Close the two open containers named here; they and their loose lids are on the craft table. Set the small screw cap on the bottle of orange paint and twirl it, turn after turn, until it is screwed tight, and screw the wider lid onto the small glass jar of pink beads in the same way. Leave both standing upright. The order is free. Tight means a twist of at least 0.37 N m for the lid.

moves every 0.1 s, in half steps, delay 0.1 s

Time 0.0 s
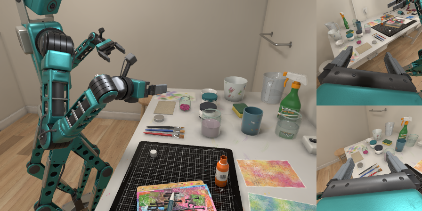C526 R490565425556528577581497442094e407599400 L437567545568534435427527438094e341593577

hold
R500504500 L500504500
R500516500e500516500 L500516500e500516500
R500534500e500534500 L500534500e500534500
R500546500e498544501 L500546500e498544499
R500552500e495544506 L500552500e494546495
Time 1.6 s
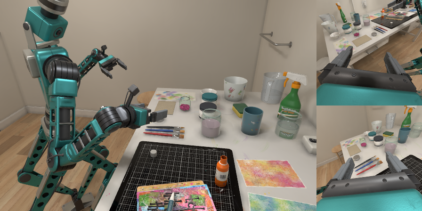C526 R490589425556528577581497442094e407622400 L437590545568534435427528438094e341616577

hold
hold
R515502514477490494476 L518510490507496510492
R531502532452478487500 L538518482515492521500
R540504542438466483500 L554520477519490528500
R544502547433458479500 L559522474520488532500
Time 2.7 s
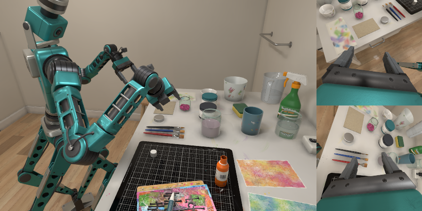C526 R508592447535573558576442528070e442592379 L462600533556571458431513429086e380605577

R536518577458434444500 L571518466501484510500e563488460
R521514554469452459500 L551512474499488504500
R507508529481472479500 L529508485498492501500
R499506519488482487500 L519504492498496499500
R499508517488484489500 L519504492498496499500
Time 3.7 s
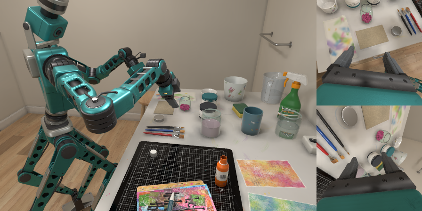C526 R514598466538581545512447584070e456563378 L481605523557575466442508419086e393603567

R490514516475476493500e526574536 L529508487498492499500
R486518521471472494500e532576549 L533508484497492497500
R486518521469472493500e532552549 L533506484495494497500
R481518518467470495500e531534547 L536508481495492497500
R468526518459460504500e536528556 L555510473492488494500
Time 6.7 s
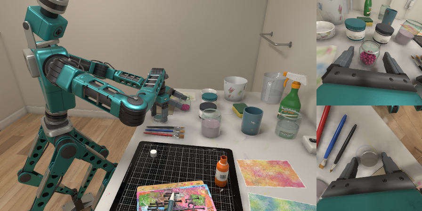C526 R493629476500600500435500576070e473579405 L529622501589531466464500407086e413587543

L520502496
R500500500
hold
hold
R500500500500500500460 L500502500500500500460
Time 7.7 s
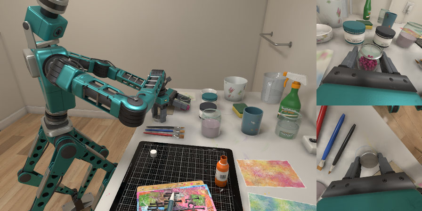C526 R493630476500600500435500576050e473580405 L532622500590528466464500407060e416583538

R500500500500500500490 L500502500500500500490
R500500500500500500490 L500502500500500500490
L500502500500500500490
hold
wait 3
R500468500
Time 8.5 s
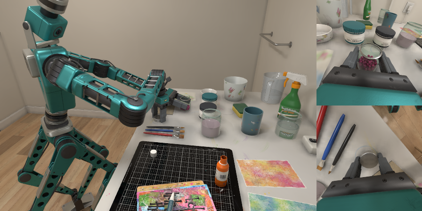C526 R493630476500600500435500576050e473580405 L532622500590528466464500407060e416583538

R502434499500502500500
R502412501500506500500
R506408506500510500500e517466516
R528420523500512500500e525462534
R551442539498512501500e530456551
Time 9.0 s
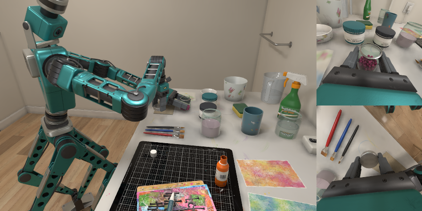C526 R495610477500600501439500579050e478572409 L532622500590527466464500407060e416583538

R568470552498512501500e529456562
R579490560500512500500
R581500561502512499500
R581504561501510498500
R578504558501510498500
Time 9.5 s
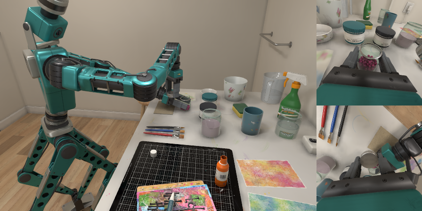C526 R515604492499600500448500586050e484565431 L532622500590527466464500407060e416584538

R568506552499508498500
R546514534499506498500
R522522516
R507518504
hold
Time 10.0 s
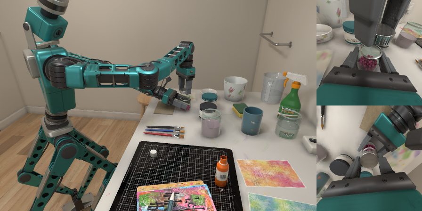C526 R527607502500600500453500588050e484563444 L532622500590527466464500407060e416584538

R502502499
R502502499
hold
R500502500
R500512500
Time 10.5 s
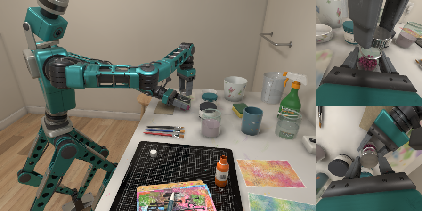C526 R528607502500600500453500588050e484564444 L532622500590527466464500407060e416584538

R502522501
R502522501
R500518500
hold
hold
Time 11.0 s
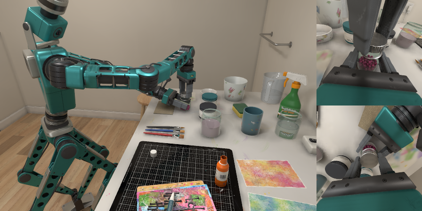C526 R528610502500600500453500588050e484565444 L532622500590527466464501407060e416584538

R499504498 L500502500
R498498499
R498500501
R500508500
R500510500
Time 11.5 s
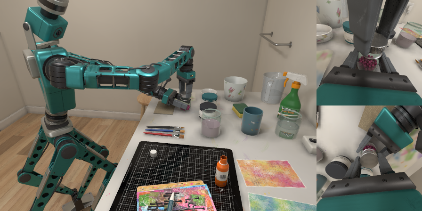C526 R528611502500600500453500588050e484565444 L532622500590528466464500407060e416584538

hold
R500500500
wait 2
R500506500
R500510500500508500500
R500508500500546500500
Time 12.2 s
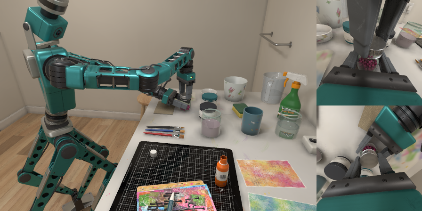C526 R528612502500600500455500589050e484566443 L532622500590527465464500407060e416584539

R500506500500586500500
R500506500500604500500
R500506500500608500500
R500506500500610500500
R500506500501610502500
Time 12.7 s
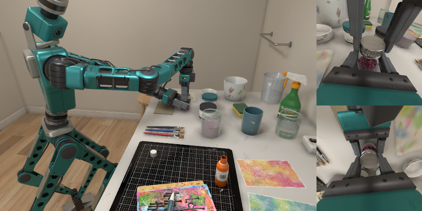C526 R528612502501600500545500589050e484567444 L532622500590528466464500407060e416584538

R500506500501608502500
R500506500500608500500
R500506500500610500500
R500506500500610500500
R500506500500610500500e495518506
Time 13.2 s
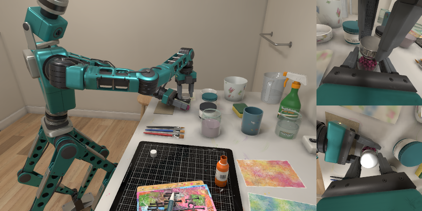C526 R528613502500600500600500508050e484569444 L532622500590528466464501407060e416584538

R500506500500608500500
R500506500500608500500
R500506500500610500500
R500506500500610500500
R500506500500608500500
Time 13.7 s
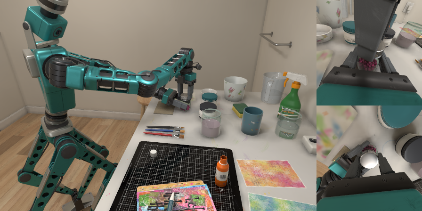C526 R528613502500600500558500419050e483572445 L532622500590528466464501407060e416583538

R500506500500608500500
R500506500500610500500
R500506500500610500500
R500506500500608500500
R500506500500608500500
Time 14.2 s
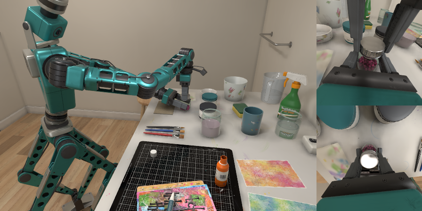C526 R528613502500600500461500408050e482574446 L532622500590527466464501407060e416583538

R500506500500610500500
R500506500500610500500
R502506499500602500500e494518508
R502506499500566500500
R502506499500528500500
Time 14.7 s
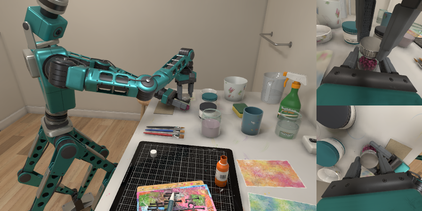C526 R527613502500600500405500468050e481577448 L531622500589527464462501407059e416583540

hold
hold
R506506500500510500514 L509504502498492501528
hold
L511504501499494498500
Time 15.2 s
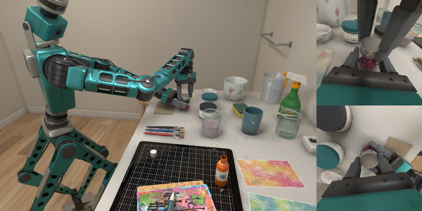C526 R528614502499600500404499471059e481577448 L531622500589529464463500407064e416583540

hold
L504496499
hold
hold
hold
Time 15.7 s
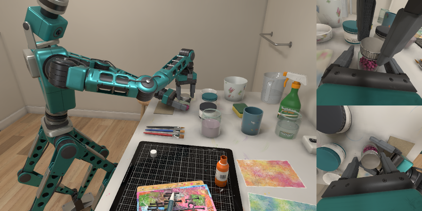C526 R528614502500600500404500473064e481577448 L532622500590528466464500407086e416583538

hold
R500472492503498495500 L486496502502500506500
R499446484505494490500e509480462 L473486508503500511500e478532557
R497458461511486480500e507494420 L468472518506500513500
R496490439517476472500 L465472515506500513500
R493506423521472464500 L462474514507500515500
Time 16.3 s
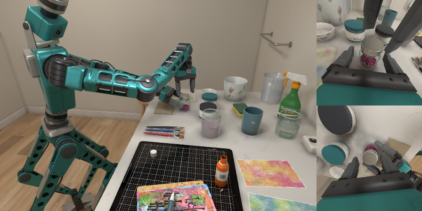C526 R527606496511599507407513466064e481577431 L526619503587536467464500407086e411588551

R491504417523468460500 L459472517505500517500e490480555
R490502417521468460500 L457472517505500515500e491474553
R489500424517470466500 L463474515505500515500e492474542
R490500438511476474500 L471478515504500513500
R493500456507482481500 L478486511502502508500
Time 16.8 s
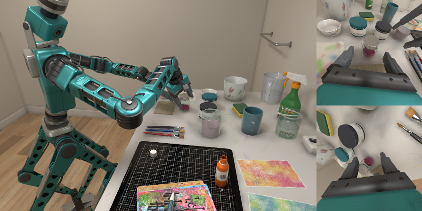C526 R525607474539587531431550448064e467575392 L516611507581550470465500406086e408583564

R496500474505488490500 L487492506501502504500
hold
hold
R500500500
hold
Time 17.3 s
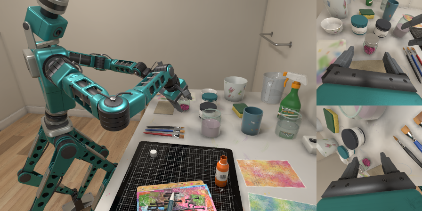C526 R524607469542583537438556445064e463570386 L513610508579552469464500407086e408582565

R500500500499500498500e499514502
Re498530509
Re498542513
Re494552516
Re494556521
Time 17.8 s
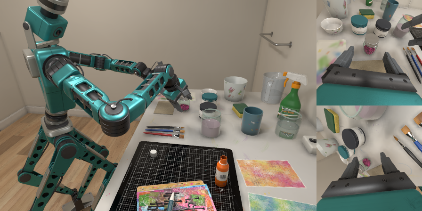C526 R524607469543583537439556445064e462579388 L513609508579552469464500407086e408582565

Re494560527
Re493564533
Re493564540
Re491562545
Re490560551
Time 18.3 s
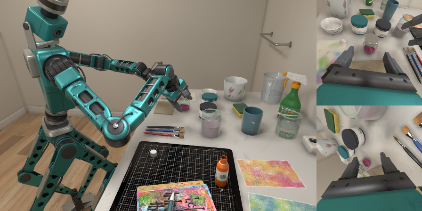C526 R524607469543582537439557445064e460596398 L513609508579552469464500407086e408582565

Re490556555
Re493542546
hold
hold
R499500496 L498498501501500502500
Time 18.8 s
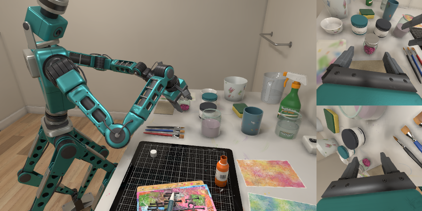C526 R524607469543583537438556445064e458605407 L513610508579552469464500407086e408582565

R497500482500494494500 L491492505501500504500
R494502466501488489500 L484488509504500505500
R491502450500482485500 L479482513504500507500
R488502439496478480500 L474480516503498511500
R482504420491472478500e434508447 L464472519504498513500
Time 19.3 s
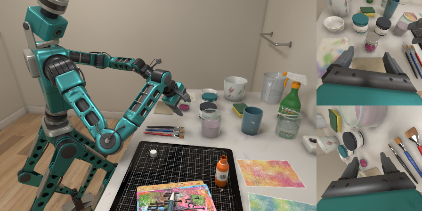C526 R522607458547578542453562437064e449606396 L509606511576558471465500406086e407578569

R479508402482466476500e426508447 L457466524505500515500
R475510397476464476500 L456464526505500517500
R469510399472464475500 L455466524508500519500
R457512400466464477500 L457466524507500517500
R444512406463464480500 L461468522505500515500
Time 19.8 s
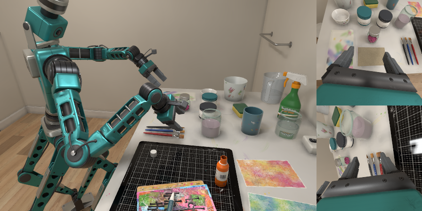C526 R513610431551576541492551414064e428607384 L496596518566571476465500406086e404569577

R429512417459466483500 L468476518503500511500
R417512427456468484500 L478484511502500508500
R411512433455470489500 L489492505502500506500
R409514440458472494500
R421512453465476496500
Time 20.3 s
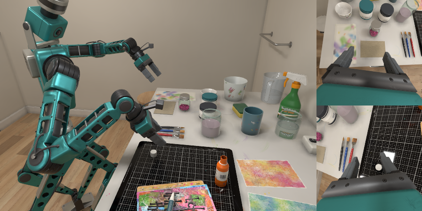C526 R491612411551582524525512404064e402605380 L491592521561576477465500406086e402565580

R440508466473480500500
R468506483486490502500
R490504495496498501500
hold
hold
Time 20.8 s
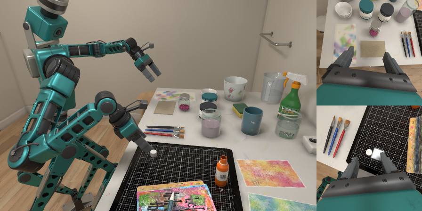C526 R482613406550585518534500406064e393603380 L491592521561576477465500406086e402565580

R512524507500500500482
R526544511
R526544511
R521536508
R519530507
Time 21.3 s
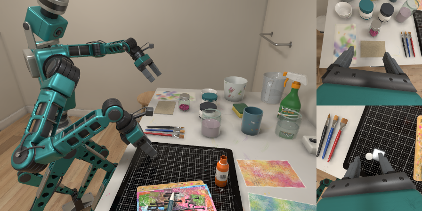C526 R488622408550585518534500406046e395606381 L491592521561576477465500406086e402565580

R516526506
R509516503
hold
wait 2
R498500501500500500493
hold
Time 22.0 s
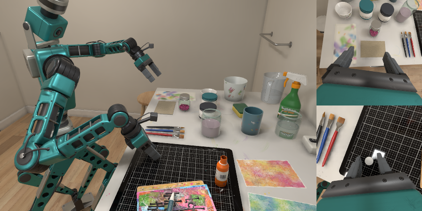C526 R490626409550585518534500406046e396607382 L491592521561576477465500406086e402565580

R500500500
R500500500500500500493
hold
R500500500500500500493
hold
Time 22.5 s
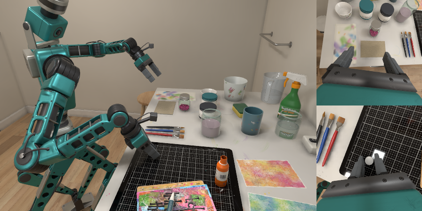C526 R490626409550585518534500406027e396607382 L491592521561576477465500406086e402565580

R500500500500500500493
hold
hold
hold
R500500500500500500493
R500500500500500500504
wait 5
R500466500500502500500
R502430499500504500500
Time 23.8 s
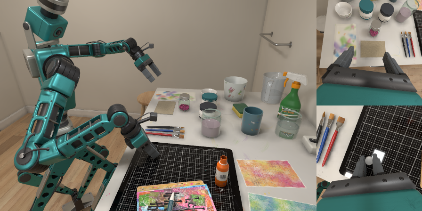C526 R490626409550585518533500406023e397606381 L491592521561576477465500406086e402565580

R502412499500508500500
R503404497500514500500
R513402488500518500500
R527412477501520502500e569448466
R550444460501520502500e552440465
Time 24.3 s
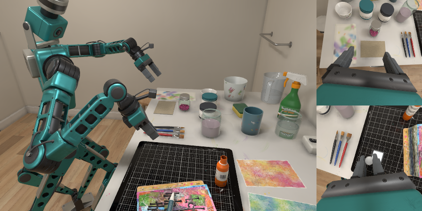C526 R492600407552585512522500402023e413597374 L491592521561576477465500406086e402565580

R571474445500518500500e544452478
R581492438499518498500
R583500435499516498500
R583504435498516499500
R583506435498518499500
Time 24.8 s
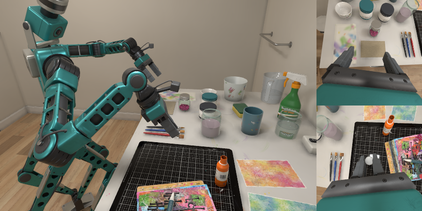C526 R512594391552585503505501400023e426587370 L491592521561576477465500406086e402565580

R583506435499516498500
R579504436499516498500
R563504447498514499500
R545502463498508499500
R523502480
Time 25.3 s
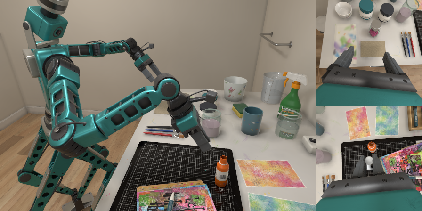C526 R532595376552585495491500400023e437578371 L491592521561576477465500406086e402565580

R506502494500502500500
hold
hold
R500502500
hold
hold
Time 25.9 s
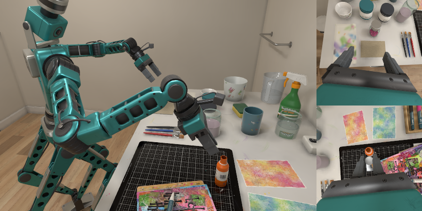C526 R534595374552585495490500401023e438578371 L491592521561576477465500406086e402565580

R500502500
hold
hold
hold
R520502498
R541506498
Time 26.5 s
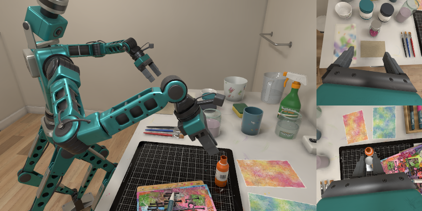C526 R536596374552585495490500401023e439577371 L491592521561576477465500406086e402565580

R543508497
R534512496
R520516498
R506520500
R500518500
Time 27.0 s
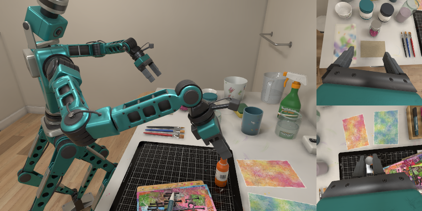C526 R543600373552585495490500401023e443573372 L491592521561576477465500406086e402565580

R500516500
R500510500
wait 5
R500498500
hold
hold
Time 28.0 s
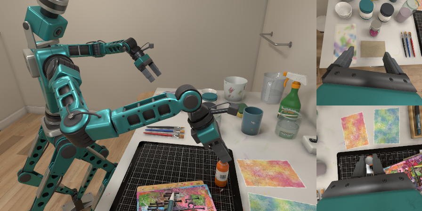C526 R543602373552585495490500401023e443573372 L491592521561576477465500406086e402565580

hold
R500506500
R500512500
R500512500
hold
hold
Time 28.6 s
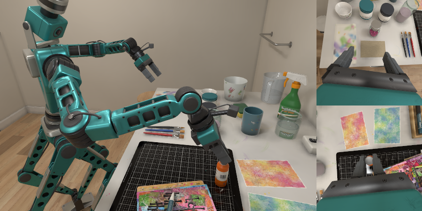C526 R543603373553585495490500401023e443574372 L491592521561576477465500406086e402565580

R499502498500500500540
R499502498500500500540
R500502500500500500540
R500500500500500500534
hold
